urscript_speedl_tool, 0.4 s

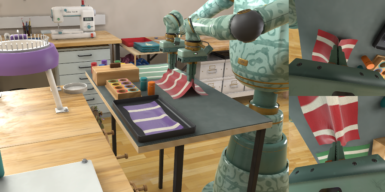R 129 355 1329, -1 100 -1, -93 -1 -36, 2. L 191 353 1141, -1 100 0, -94 -1 -35, 2. Base. Camera 427, 0 35 94, 100 -1 0

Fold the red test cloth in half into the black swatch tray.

speedl(in_tool([0.032, 0.014, -0.105, -0.02, -0.02, 0.00]), a=5) # right
rq_move(255) # right
speedl(in_tool([0.032, 0.009, -0.107, -0.03, 0.00, 0.00]), a=5) # left
rq_move(255) # left
set_base([0.000, 0.000, 0.000])
